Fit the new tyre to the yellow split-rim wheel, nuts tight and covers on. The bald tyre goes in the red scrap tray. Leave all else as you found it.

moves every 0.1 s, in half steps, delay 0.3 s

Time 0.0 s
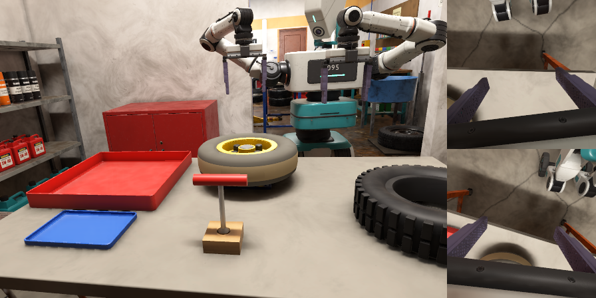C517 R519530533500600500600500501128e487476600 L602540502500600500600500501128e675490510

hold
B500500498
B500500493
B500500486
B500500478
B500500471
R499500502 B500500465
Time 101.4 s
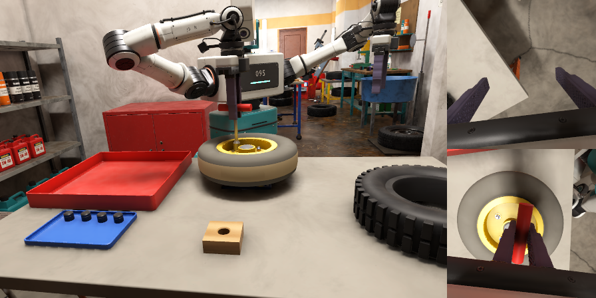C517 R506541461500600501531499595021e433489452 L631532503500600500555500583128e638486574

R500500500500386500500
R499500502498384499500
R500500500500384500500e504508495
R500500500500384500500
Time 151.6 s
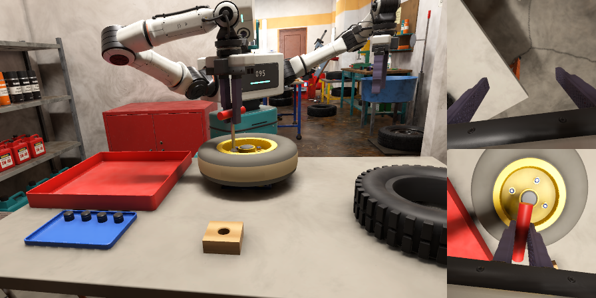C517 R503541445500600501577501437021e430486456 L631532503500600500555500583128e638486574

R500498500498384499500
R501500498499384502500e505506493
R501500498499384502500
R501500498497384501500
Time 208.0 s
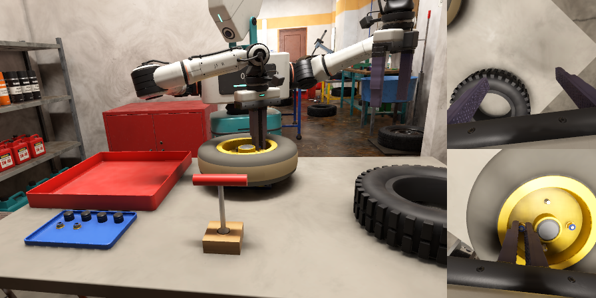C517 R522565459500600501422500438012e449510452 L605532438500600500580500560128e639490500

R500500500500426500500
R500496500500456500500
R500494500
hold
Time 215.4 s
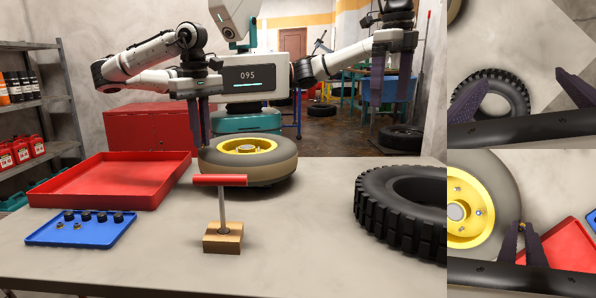C517 R477553429501600501409501458014e413506466 L605532438500600500580500560128e639489500

R417534444497564501500e477506519
R416534446499560502500
R414536446499558502500
R415538444497554501500
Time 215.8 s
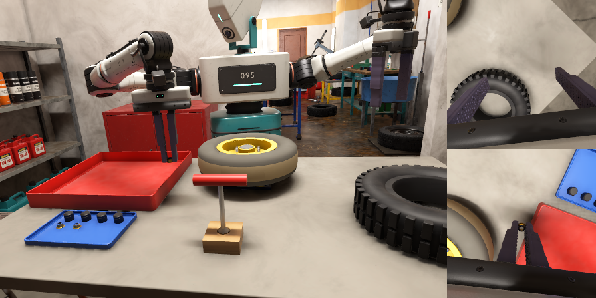C517 R458559417500600501400500508014e407508470 L605532438500600500580500560128e639490500

R415538444497548501500
R414538446497544501500
R422546449499536502500
R433552453499526502500
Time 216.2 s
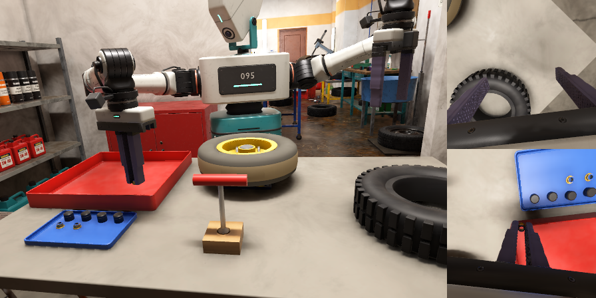C517 R439567404500600501413500550014e407512470 L605532438500600500580500560128e639490500

R458552470497514501500
R482548486
R496534494
R501522498
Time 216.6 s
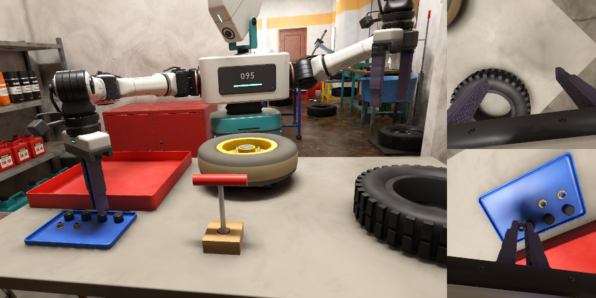C517 R424576395500600501428499569014e410515468 L605532438500600500580500560128e639490500

R503510499
hold
hold
R500500500500500500510
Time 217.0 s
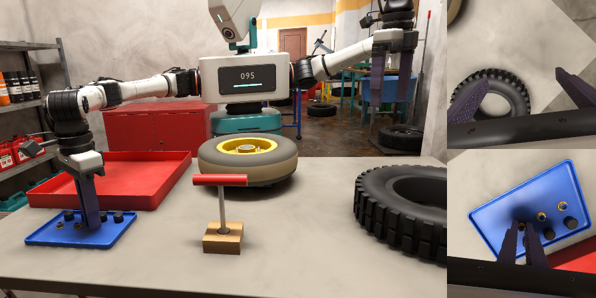C517 R421584393500600500429500570014e410518467 L605532438500600500580500560128e639490500

R500500500500500500505
hold
hold
hold
hold
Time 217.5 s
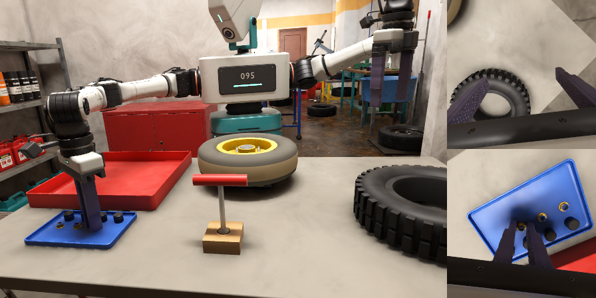C517 R421585393500600500429500570024e410519467 L605532438500600500580500560128e639490500

hold
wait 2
R502488501500504500500
R506472502500512500500
R519454512500528500500
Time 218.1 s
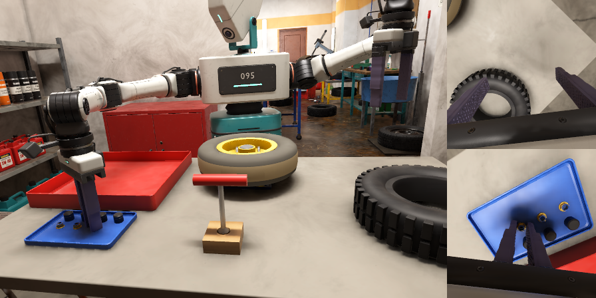C517 R421585393500600500429500570019e410519467 L605532438500600500580500560128e639490500

R536442523500544500500
R557446536500558500500
R574458545501570498500e487482510
R579466550503578499500
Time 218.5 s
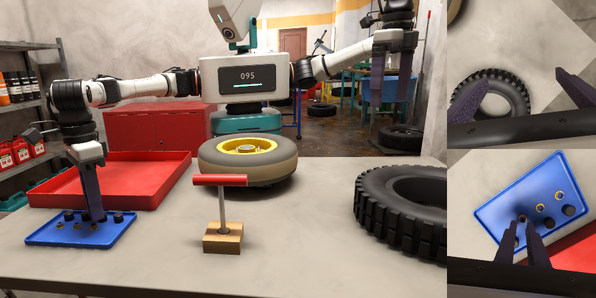C517 R426575396500600499445501584019e408515469 L605532438500600500580500560128e639490500

R577468549503582499500
R575470548501584498500
R574470547501586498500
R574470545503588499500e513484490
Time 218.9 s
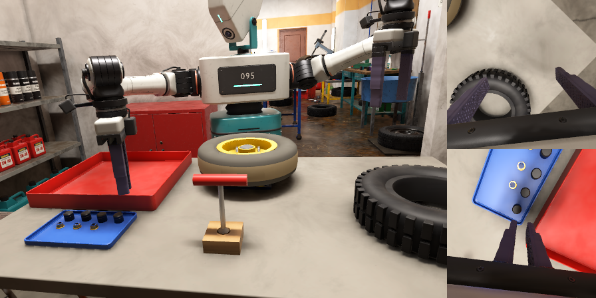C517 R442567406500600499500501600019e406513471 L605532438500600500580500560128e639490500

R574470545503588499500e515480489
R572472545503588499500e518480488
R572472545501588498500
R574474545501588498500
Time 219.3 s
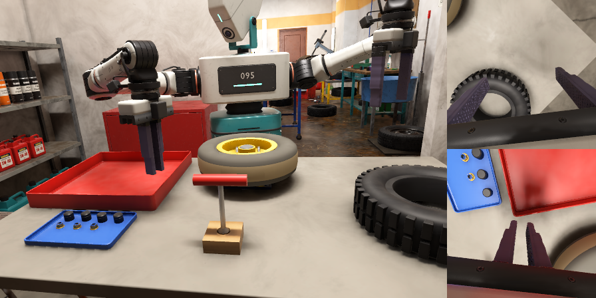C517 R456561415499600499555501583019e407511470 L605532438500600500580500560128e639489500

R577478549501586498500
R579486550501584498500
R583492551501580498500e540482477
R585496552502574496500e543476479
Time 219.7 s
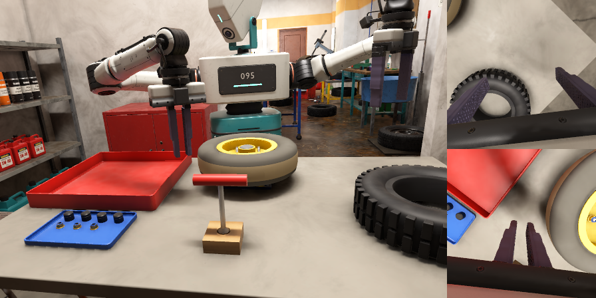C517 R473555425499600499595501531019e412506467 L605532438500600500580500560128e639490500

R586502554503568497500
R581518550503556499500
R569536543500542500500
R541544527501522498500
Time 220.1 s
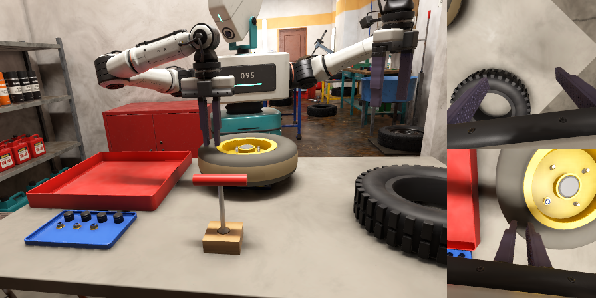C517 R491553437500600499596500472019e421502462 L605532438501600500580500560128e639489500

R515544511
R504536502
R501522498500500500490
R500508500
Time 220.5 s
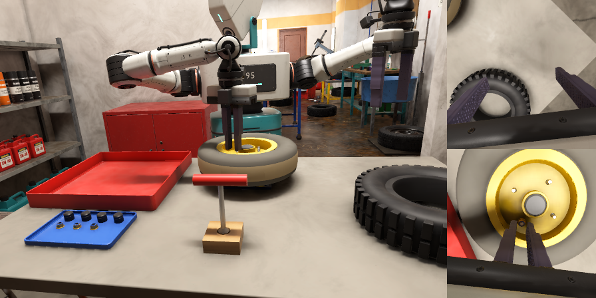C517 R503561445499600500586501449019e430502458 L605532438500600500580500560128e639490500

R500502500
hold
hold
hold
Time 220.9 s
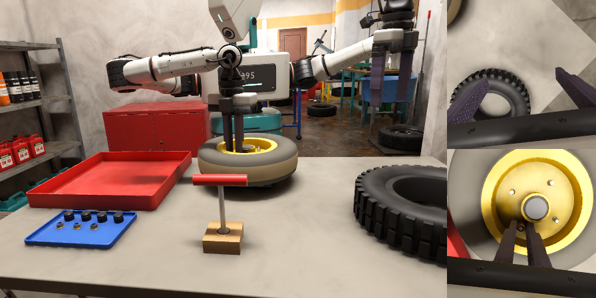C517 R503565445499600500586501449017e430505457 L605532438500600500580500560128e639490500

R501500498499500497496
hold
R501500498500500500500
hold
hold
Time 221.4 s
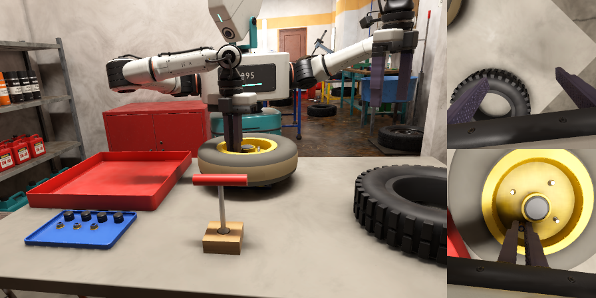C517 R503565445500600500586500449012e430505457 L605532438500600500580500560128e639490500

R501500498500470500500
R501500498500434500500
R501500498500410500500e498506499
R501500498498394499500
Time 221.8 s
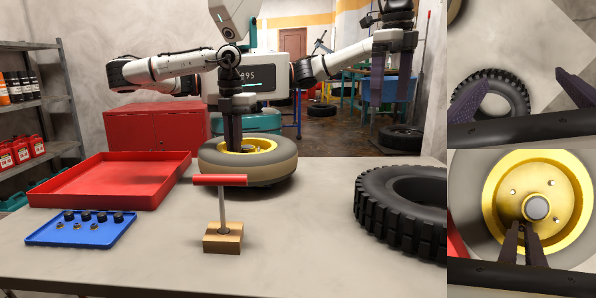C517 R503565445500600500586500449012e430505457 L605532438500600500580500560128e639490500

R501500498498388499500
R501500498500386500500e501510498
R501500498500386500500
R501500498500386500500
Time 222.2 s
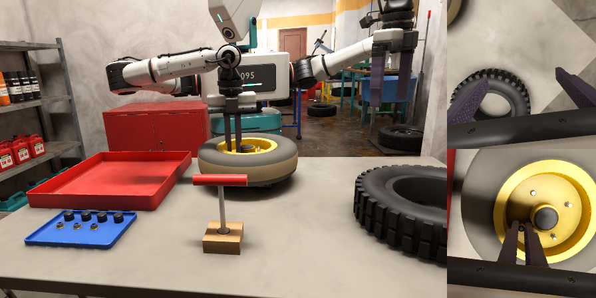C517 R503565445500600500598500521012e430508457 L605532438500600500580500560128e639490500

R501500498500386500500e498508499
R501500498500386500500
R501500498498386499500
R501500498498388499500e500506500
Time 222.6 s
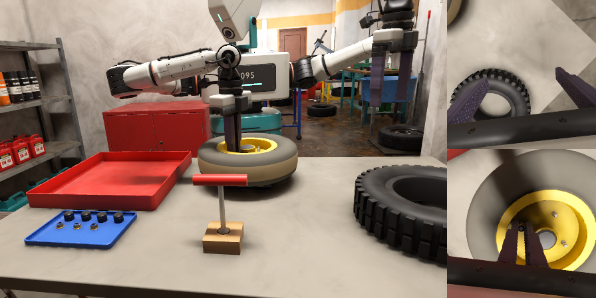C517 R503565445500600500546500589012e430510456 L605532438500600500580500560128e639489500

R501500498500388500500
R501500498500386500500
R501500498500386500500e503504499
R503500499500388500500
